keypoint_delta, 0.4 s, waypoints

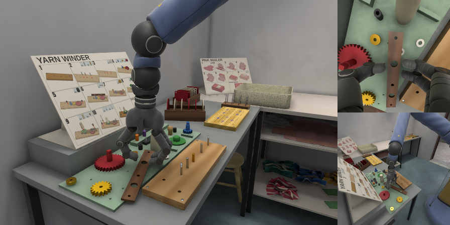R -77 343 619, -6 100 4, 99 6 -13, 36, tips 0 -30 159, 15 29 160, -15 28 160. Base. Camera 373, 0 29 96, 100 0 0

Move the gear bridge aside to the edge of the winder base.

R501514498492499502501502500t500500500i500500500m500500500 B500500500
